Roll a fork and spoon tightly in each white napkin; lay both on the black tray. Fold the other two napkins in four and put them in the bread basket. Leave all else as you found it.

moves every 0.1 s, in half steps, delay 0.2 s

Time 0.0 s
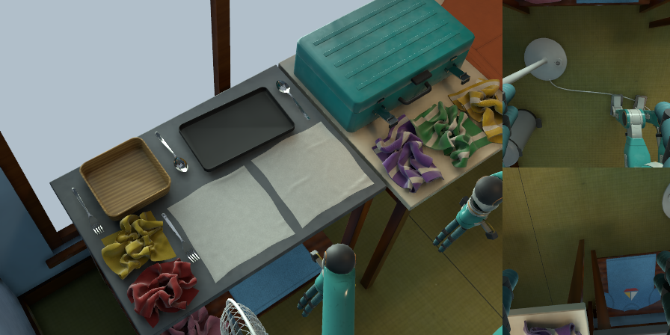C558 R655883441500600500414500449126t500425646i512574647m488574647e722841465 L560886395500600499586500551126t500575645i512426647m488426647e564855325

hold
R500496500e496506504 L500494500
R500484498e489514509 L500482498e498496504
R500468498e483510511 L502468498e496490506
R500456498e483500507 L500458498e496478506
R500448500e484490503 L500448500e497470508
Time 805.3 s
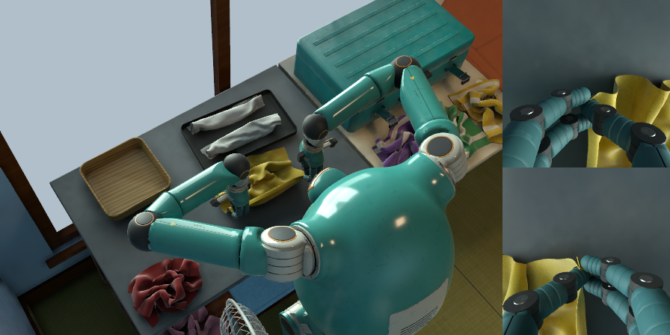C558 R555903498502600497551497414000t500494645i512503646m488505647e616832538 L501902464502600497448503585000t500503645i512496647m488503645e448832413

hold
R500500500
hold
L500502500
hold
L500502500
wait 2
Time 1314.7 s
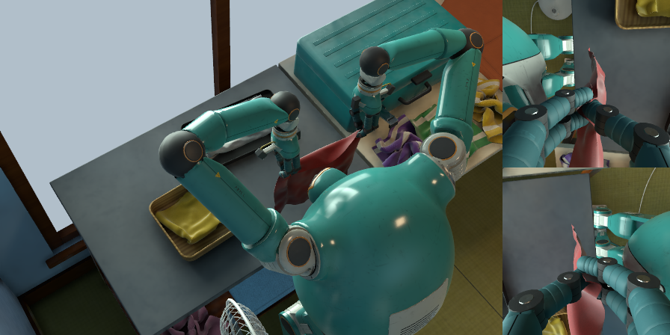C558 R584842495502599484551485415000t500498645i512500645m488505648e648801535 L532843462508599488449514585000t500505644i512498648m488497646e473762422

R493518515 L491518513502502500500e501502508
R484514527502500502500 L482514527504500502500
R479512533504500502500 L477510534504500502500
R477510534506500502500 L477510536504500502500
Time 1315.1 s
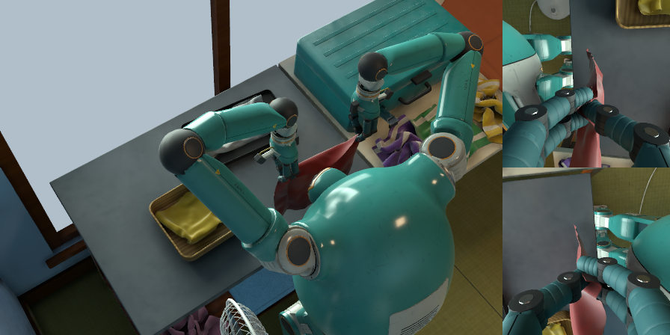C558 R583847497502599484551485415000t500498645i512500645m488505648e649804535 L531848463508599488449514585000t500505644i512498648m488497646e473763424

R477510534506500504500 L479510535506500502500
R479508533506500504500 L481508533506500504500
R482508531506500502500e496500502 L482508531506500504500
R482508531508500503500 L482508531506500504500
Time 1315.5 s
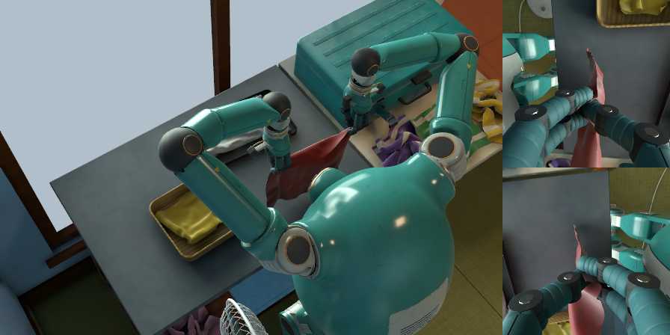C558 R579850504499599487551489415000t500498645i512500645m488505648e647807536 L526851471506599491448510585000t500505644i512498648m488497646e472765427

R481508533508500505500 L480508531508500505500
R481512533506500504500 L480510531508500505500
R482512531506500504500 L482512531506500502500
R482514527506500502500 L484514529506500502500
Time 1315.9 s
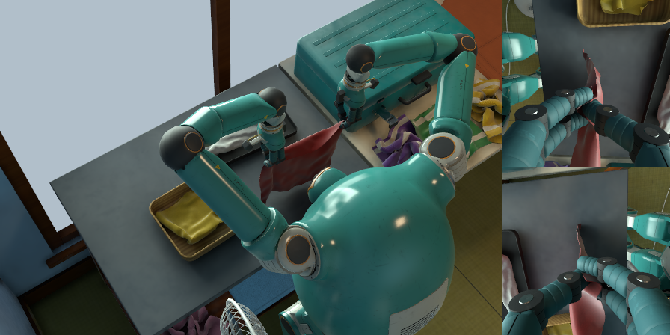C558 R575851511497600492552494415000t500498645i512500645m488505648e646807537 L522852477503600496448505585000t500505644i512498648m488497646e472766429

R484518525504500502500 L484518527
R484522525 L486522525
R486526523502500502500 L486526523502502502500
R486528521 L486528521
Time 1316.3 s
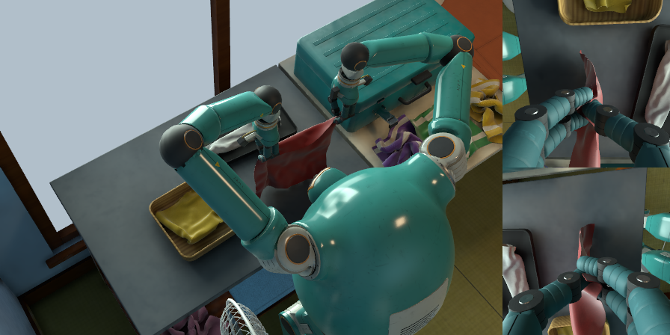C558 R571855517495600494552498414000t500498645i512500645m488505648e645810537 L518856484501600499448502585000t500505644i512498648m488497646e472768431

R488532521502500500500 L486530521
R488532519502500500500 L488532519502500500500
R486532519 L488532519e503512516
R486530519 L488532519
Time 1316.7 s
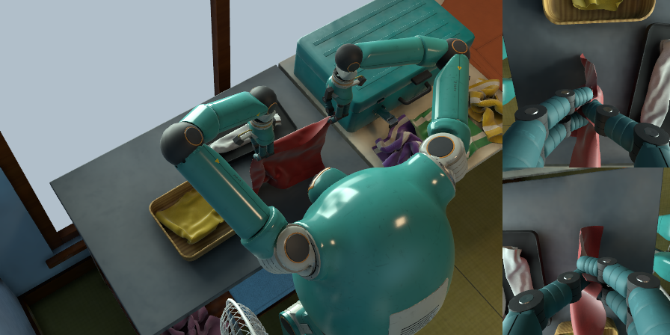C558 R568861522495600495552499414000t500498645i512500645m488505648e643814538 L515862488501600500449501586000t500505644i512498648m488497646e472772435

R488530519 L488530521
R488530519 L486530519
R488532521 L486530519
R488530519 L488530519
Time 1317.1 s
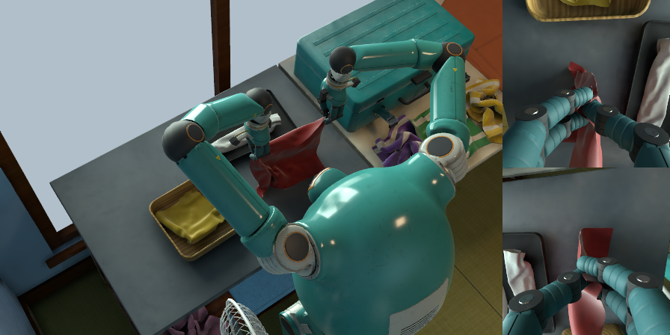C558 R566868526495600496552499414000t500498645i512500645m488505648e642817538 L513869492500600500449500586000t500505644i512498648m488497646e472776439

R488530519 L488530519
R488532519 L488530519
R488532519 L488532519
R489530517 L488532519
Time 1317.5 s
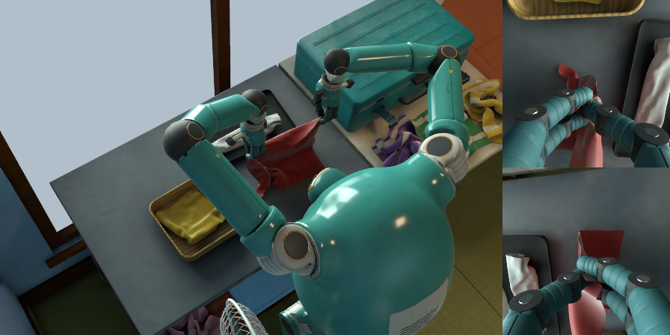C558 R563875530495600496552499414000t500498645i512500645m488505648e640821539 L510876497501600500448500586000t500505644i512498648m488497646e472780442

R489532517 L489532517
R489532517 L489532517
R489532517 L491534517
R491532515 L491532517
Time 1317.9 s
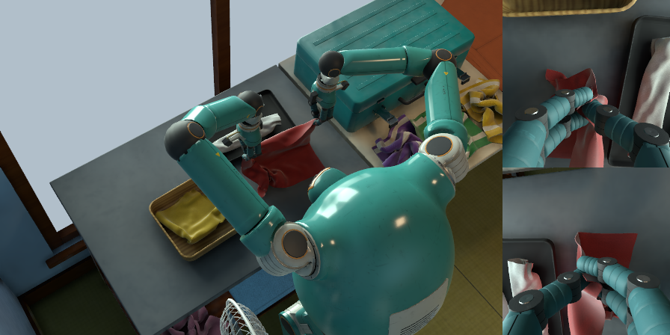C558 R561882534495600496552499414000t500498645i512500645m488505648e638825539 L508882500501600500448500586000t500505644i512498648m488497646e472785446

R493526513 L491524513
R495518510 L493518508
R498510504 L498510504
hold
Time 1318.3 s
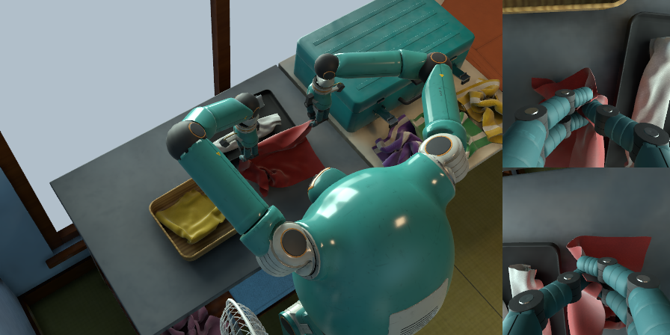C558 R559888537495600496552499414000t500498645i512500645m488505648e636829539 L506889504501600500448500586000t500505644i512498648m488497646e472790449

hold
hold
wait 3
R502492496e502488500 L502492496
R505482490502500500500 L505484490500502500500
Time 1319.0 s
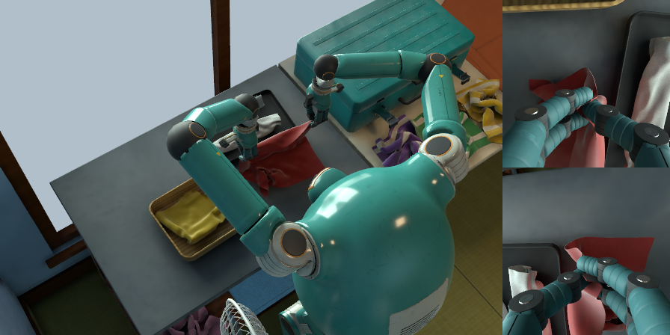C558 R559888538494600496552499414000t500498645i512500645m488505648e636829539 L506889504501600500448500586000t500505644i512498648m488497646e472791449

R505474484 L507474485500504502500
R508472481 L508472481
R508468481 L508470481500504500500
R510468481 L508470481498504500500
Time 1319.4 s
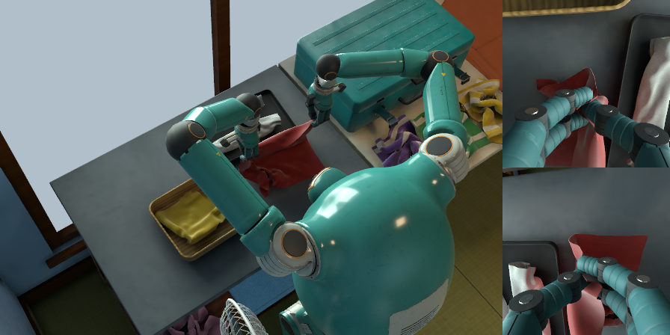C558 R560885535494600497552500414000t500498645i512500645m488505648e637827539 L507885501500600500450500587000t500505644i512498648m488497646e472789448

R510470481 L510472479498504500500
R510470479 L510470479500504500500e501474484
R508470481 L510470479500506500500
R510470479 L510470479498506500500
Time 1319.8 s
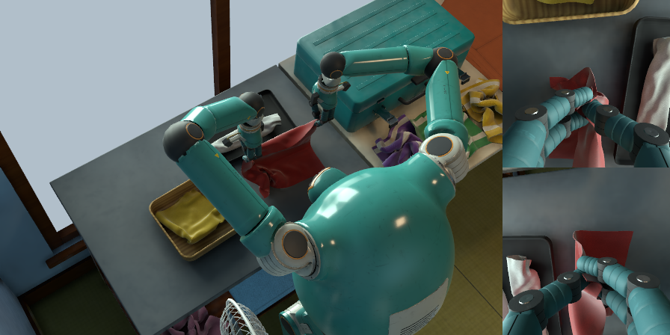C558 R561878531494600497552500414000t500498645i512500645m488505648e638823539 L509879497500600500452500588000t500505644i512498648m488497646e471784444

R510472479 L508472479498506500500
R508470479498500500500 L508470479498506500500
R508468479 L510470479496506498500
R510470479496500498500 L510470479496508498500
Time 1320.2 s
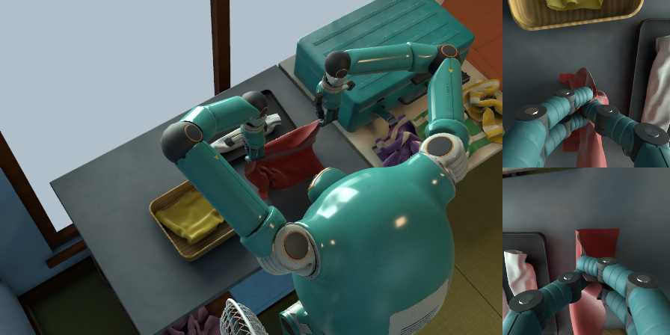C558 R563871526494600497552500414000t500498645i512500645m488505648e640820539 L511873493500600499456500590000t500505644i512498648m488497646e471779441

R510472479 L510472479498508500500
R510472477 L510472477498506500500
R510472477498500498500 L510472477496506498500
R510472477 L510472477496508498500
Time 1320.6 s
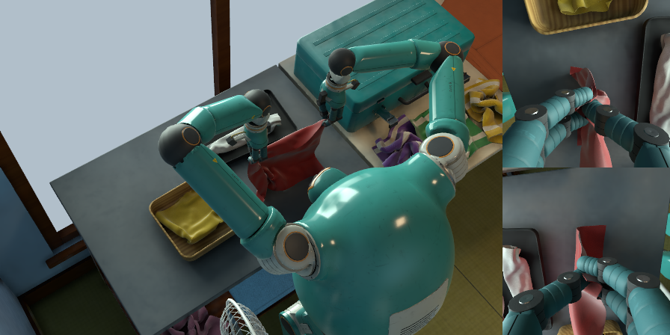C558 R565865522495600495552499414000t500498645i512500645m488505648e640817539 L513866488500600498461502592000t500505644i512498648m488497646e470776437

R508472477496498498500 L508472477498506500500
R510472477 L510472477498506500500
R510474475496500498500 L510474475496508498500
R510476475 L510476475496508498500
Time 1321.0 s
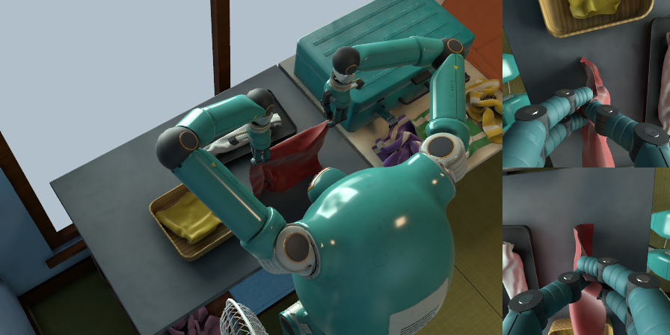C558 R567859517496600493552496415000t500498645i512500645m488505648e640814538 L515860483501600496465504593000t500505644i512498648m488497646e470773433

R510476475496500498500 L510476475496508500500
R510474475496500496500 L510476473496508500500e505482484
R510476473496500496500e496480500 L510476473496508500500
R510476471496500498500 L510476473496508498500
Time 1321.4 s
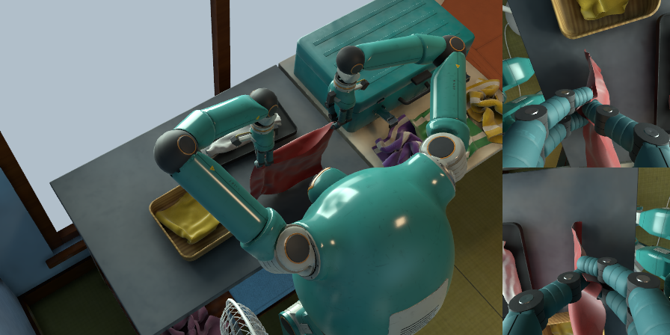C558 R569853511497600491552494415000t500498645i512500645m488505648e640811538 L517855477501600493470507595000t500505644i512498648m488497646e469770429

R510476471496500498500 L510476471494508498500
R510478471496500498500 L510478471494508500500
R510482471496500498500 L512480471496508500500
R510484471496500498500 L510484471496508500500
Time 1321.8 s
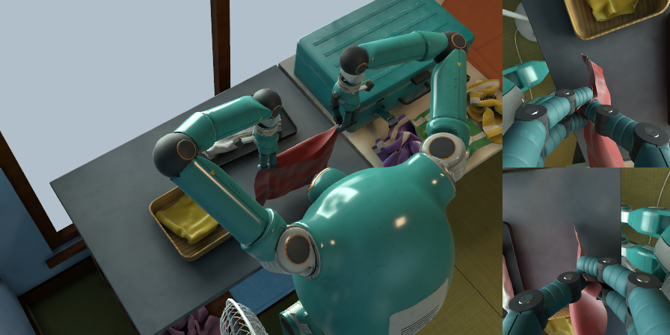C558 R572848505499599489551491415000t500498645i512500645m488505648e639807538 L519850471502599490476510597000t500505644i512498648m488497646e469768425

R510484469496498498500 L510486469496510498500
R510486469496500498500 L512486469496510498500
R513488467496500498500 L513488467496508500500
R513490467496500498500 L513490467496508500500
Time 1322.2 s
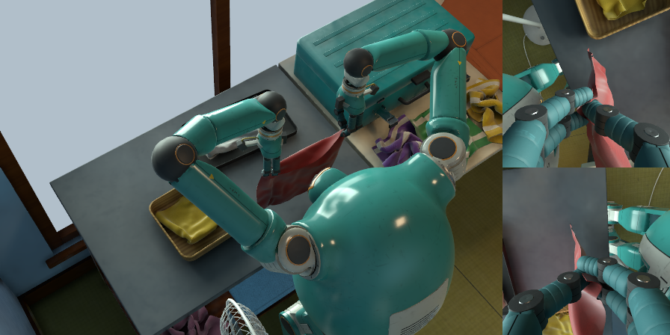C558 R574845498500599486552488415000t500498645i512500645m488505648e638805538 L521846464502599487483513598000t500505644i512498648m488497646e469766422

R510492473 L510492473496508500500
R506496480498500498500 L506496480496506500500
R503498490 L503498490
hold
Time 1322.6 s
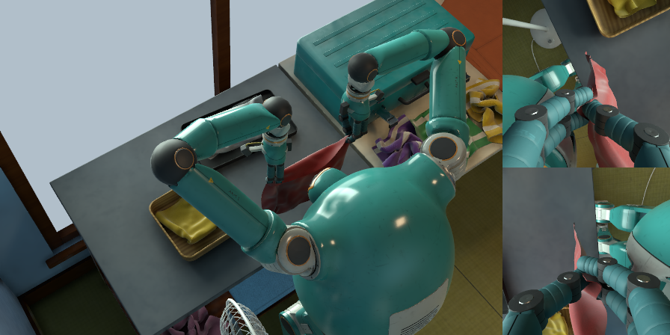C558 R576843492501599485551486415000t500498645i512500645m488505648e637803538 L524844458501599485488515598000t500505644i512498648m488496646e469765419

hold
hold
hold
hold
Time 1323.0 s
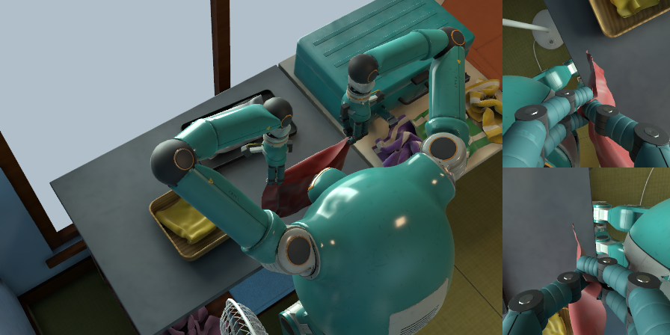C558 R576843491502599484551485415000t500498645i512500645m488505648e637803538 L524844457501599484489516598000t500505644i512498648m488496646e469765419

hold
hold
hold
hold
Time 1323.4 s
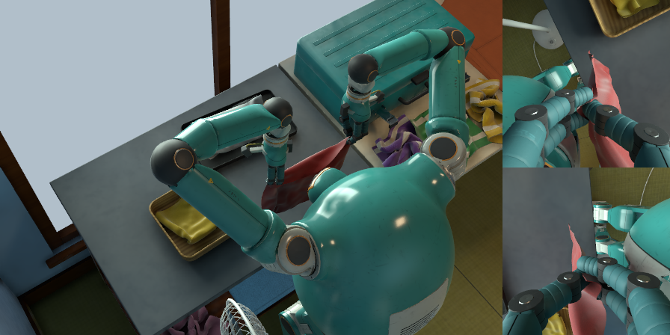C558 R576843491502599484551485415000t500498645i512500645m488505648e637803538 L524844457501599484489516598000t500505644i512498648m488496646e469765419

hold
hold
hold
hold
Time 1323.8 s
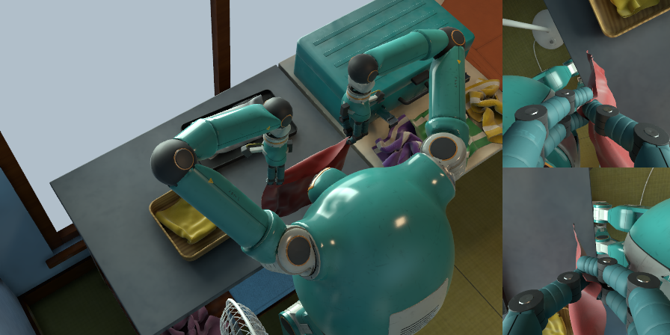C558 R576843491502599484551485415000t500498645i512500645m488505648e637803538 L524844457501599484489516598000t500505644i512498648m488496646e469765419

hold
hold
hold
hold
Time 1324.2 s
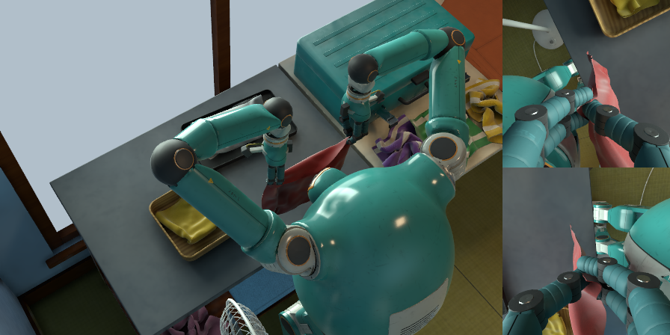C558 R576843491502599484551485415000t500498645i512500645m488505648e637803538 L524844457501599484489516598000t500505644i512498648m488496646e469765419

hold
hold
hold
hold
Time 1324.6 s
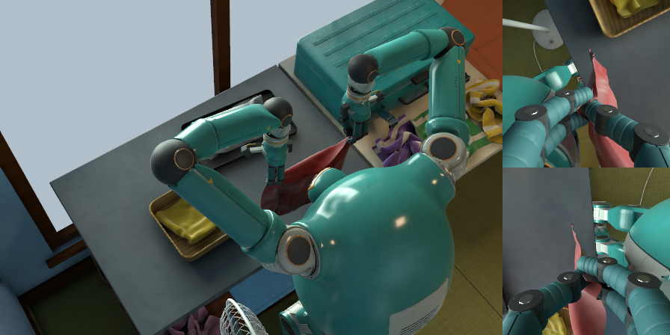C558 R576843491502599484551485415000t500498645i512500645m488505648e637803538 L524844457501599484489516598000t500505644i512498648m488496646e469765419

hold
hold
hold
hold
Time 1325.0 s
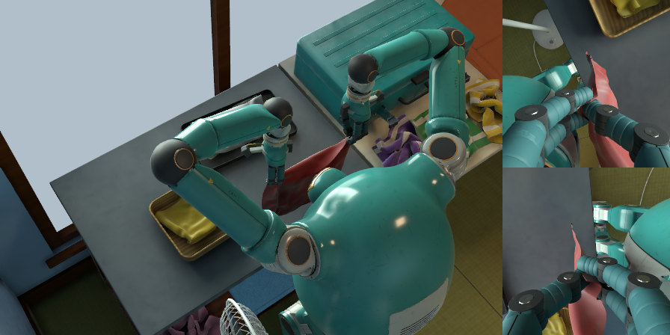C558 R576843491502599484551485415000t500498645i512500645m488505648e637803538 L524844457501599484489516598000t500505644i512498648m488496646e469765419

R500506502 L500508502502502500500
R498514504 L498518506
R495518508 L495524510502500500500
R495520512500500502500 L495524512504500498500
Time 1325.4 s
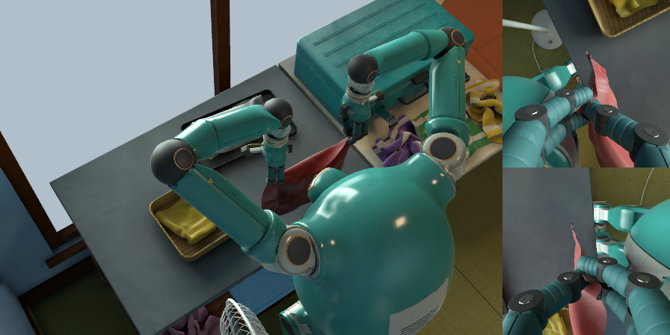C558 R576843491502599484551485415000t500498645i512500645m488505648e637803538 L524845457501599485489515598000t500505644i512498648m488496646e469765419

R495518516502500502500 L493520515e500504506
R494514520 L492514519504500500500
R494510526502500502500e510500497 L494508526
R494508530504500502500e514500497 L496508528504500500500
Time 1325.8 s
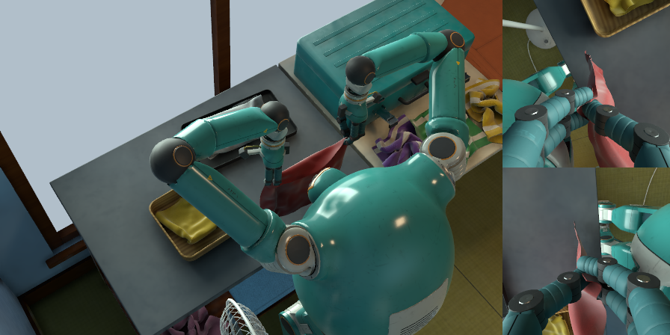C558 R575847494501599485551486415000t500498645i512500645m488505648e638806538 L523850460502599487489513599000t500505644i512498648m488496646e468767421

R494506530504500502500 L496508530506502500500
R496508530504500502500 L496508530
R496508530504500502500 L494506530504500500500
R496506530506500502500 L494506530506500500500
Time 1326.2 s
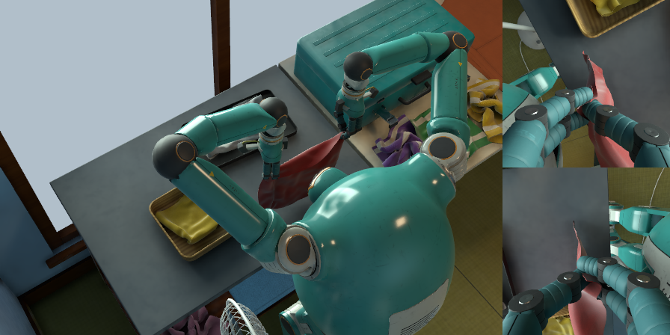C558 R574849500500599487551489415000t500498645i512500645m488505648e640807538 L521851466501599490490510599000t500505644i512498648m488496646e469767424

R496504528506500502500 L496506530508500501500
R496506528506500502500 L496506528506500500500
R496506528504500504500 L496506528506498500500
R496508530504500502500 L496506528
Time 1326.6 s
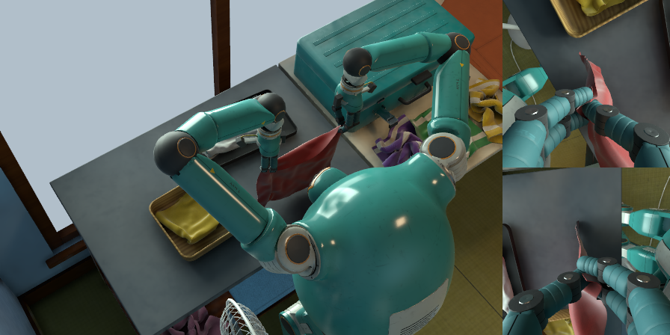C558 R573850506498599490552493415000t500498645i512500645m488505648e642808538 L520853473501600494490506599000t500505644i512498648m488496646e469769427

R496508530504500502500 L496508530504498502500
R494510528504500502500 L494510530504496502500
R494510528504500502500 L494510526504496500500
R494512526504500502500 L494510524504496500500
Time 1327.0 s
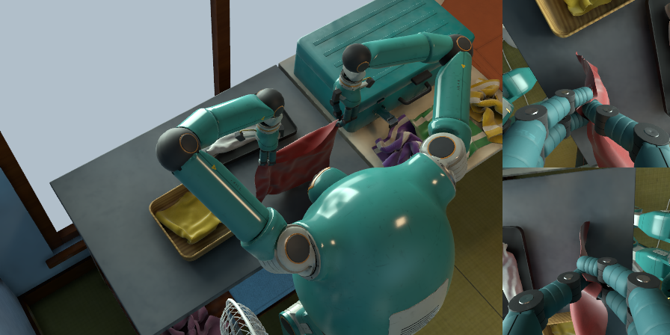C558 R572852513496600493552496415000t500498645i512500645m488505648e644809537 L519855479500600497488503599000t500505644i512498648m488496646e470770430

R494514522 L492514523504496500500
R492516521 L492518521502496500500
R492520519 L492520519502496500500
R493522517502500500500 L492522519502494500500
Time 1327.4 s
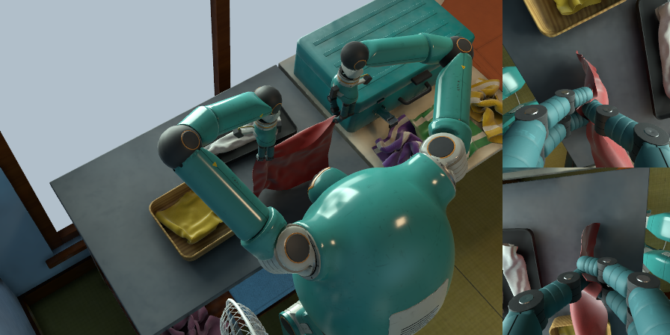C558 R571855518495600495552498414000t500498645i512500645m488505648e645811537 L518857484500600499485501599000t500505644i512498648m488496646e471771433

R493524517 L493522517502494500500
R491524517 L493524517502494500500
R491524517 L493526517
R493524517502500502500 L493526517500496500500
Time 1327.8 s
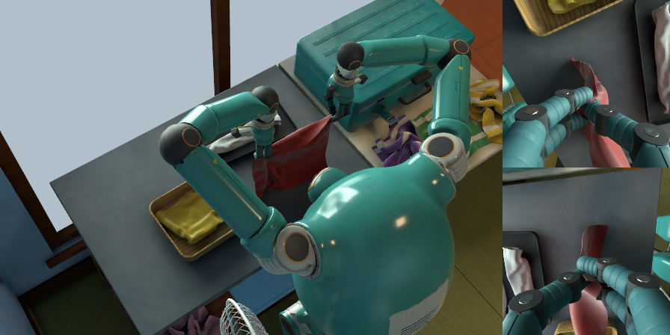C558 R569860522495600495552499414000t500498645i512500645m488505648e644814538 L516862488500600500480500598000t500505644i512498648m488496646e471774436

R493526517 L491524517500494500500
R493524515 L493524515502494500500e505506512
R491524515 L493524515502494500500
R491524517 L491522517500494500500
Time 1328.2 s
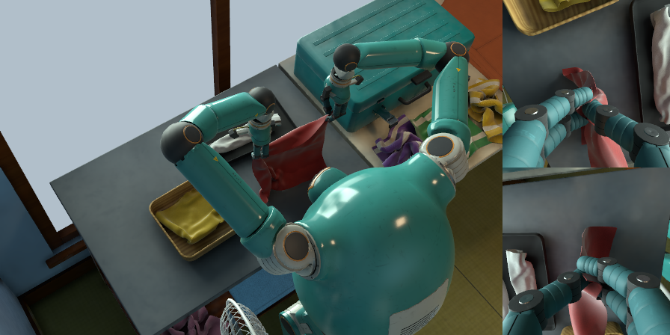C558 R567865526494600496552500414000t500498645i512500645m488505648e644817538 L515868492500600500477500597000t500505644i512498648m488497646e471778439

R491524515 L491522517500494500500
R493524515e494504502 L491524515
R493524515 L491524513500496500500
R491524515 L491524515500494500500
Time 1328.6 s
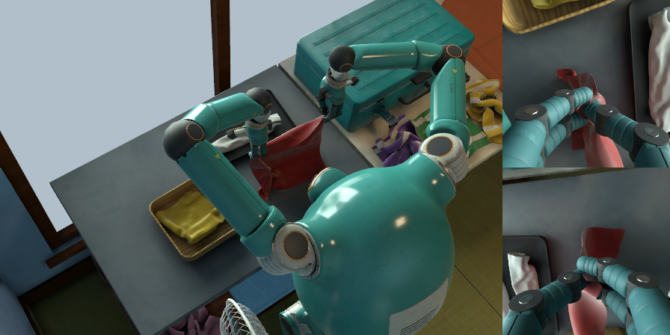C558 R565870529494600496552500415000t500498645i512500645m488505648e642820538 L513873496500600500472500596000t500505644i512498648m488497646e472780442

R491524515 L493524515502494500500
R491524513 L493526515502494500500
R493524513 L491526513500494500500
R493526513 L491526511500494500500
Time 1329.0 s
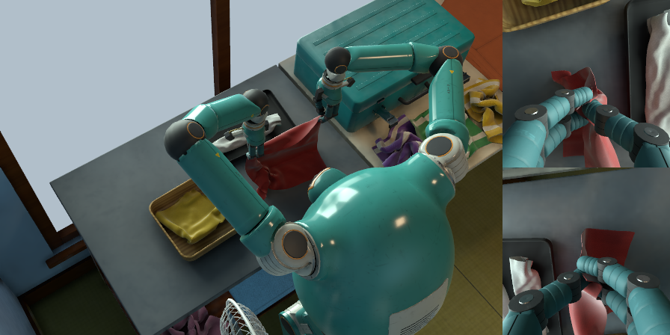C558 R564876533494600496552500414000t500498645i512500645m488505648e641822539 L511878499500600501469499595000t500505644i512498648m488497646e472783445

R493526513 L493526513500494500500
R491526511 L493526513500494500500
R491526511 L493526512500494500500
R493526512 L493526512500496500500
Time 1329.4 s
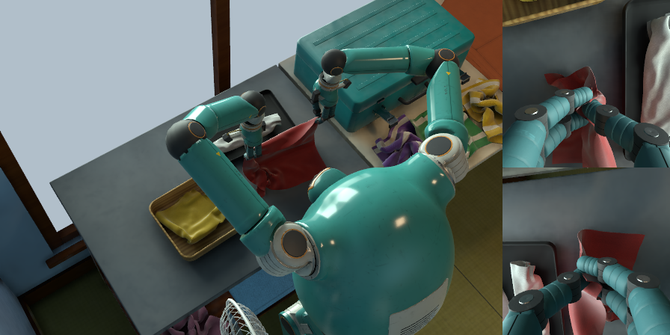C558 R562881535494600496552499415000t500498645i512500645m488505648e640824539 L510884502500600500465500594000t500505644i512498648m488497646e472787448

R495522510 L493520510500496500500
R495516508 L496516506500496500500
R498508502
hold
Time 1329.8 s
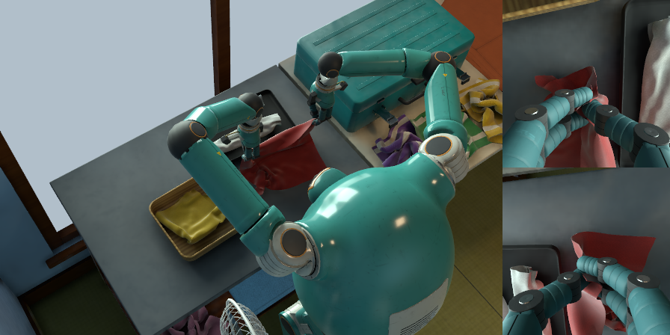C558 R561886538494600496552500415000t500498645i512500645m488505648e638827539 L508889504500600500461500592000t500505644i512498648m488497646e473791450

L500500500
hold
hold
hold
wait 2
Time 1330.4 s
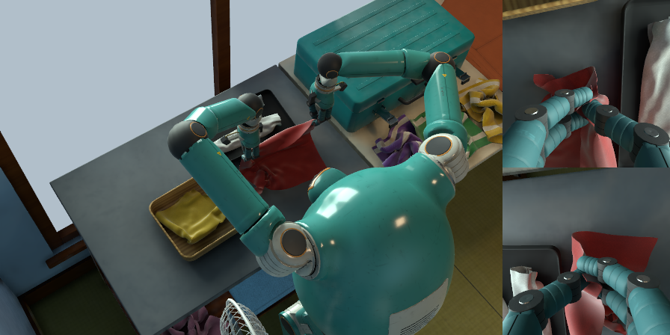C558 R561887538494600496552500415000t500498645i512500645m488505648e638828539 L508889504500600500461500592000t500505644i512498648m488497646e473792450

R502502494 L502502496
R507504485500502500500 L505504492
R510508477 L507504487
R510510475500504498500 L509506485
R510512473500504498500 L509510483
R510514473500504500500 L509510485
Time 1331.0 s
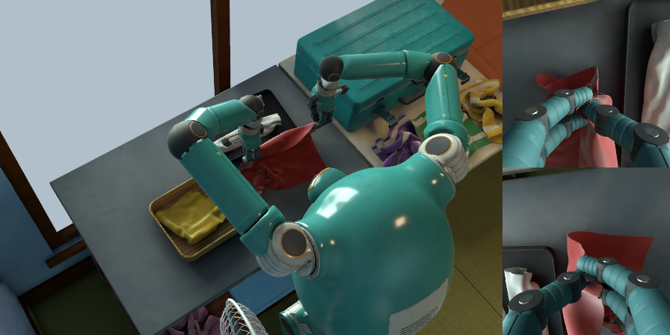C558 R562888535494600496551500414000t500498645i512500645m488505648e639828538 L509890503500600500461500592000t500505644i512498648m488497646e472791450

R510514473500504500500 L509510485
R510514473 L511512485
R510516475502502498500 L511516483e508496505
R508520475 L511516483e508498505
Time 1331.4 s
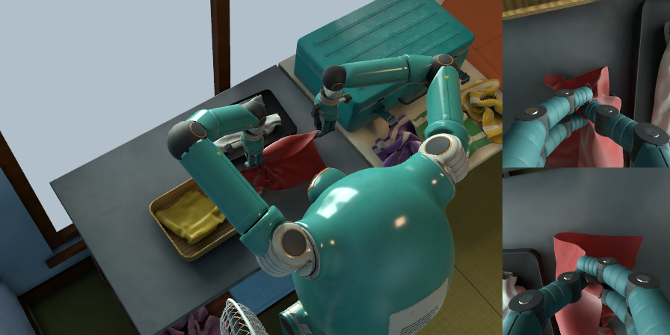C558 R564891529494600496548500412000t500498645i512500645m488505648e641830538 L511892499500600500461500592000t500505644i512498648m488497646e472791450

R508520475500504498500 L511516483
R508522475 L511520483
R508522479t500524484 L509520487
R508522481500502498500 L509520487
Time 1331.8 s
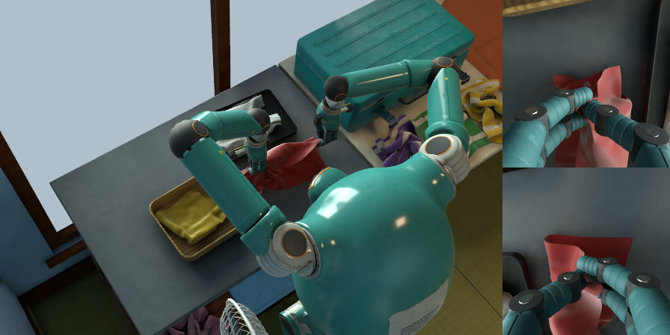C558 R566894524495600497547500412000t500498645i512500645m488505648e642832537 L513895495500600500461500592000t500505644i512498648m488497646e473791451

R508524481500504498500 L509522487
R506524480502504498500 L509524487
R505526482 L509526487
R505526484500502498500 L507526488
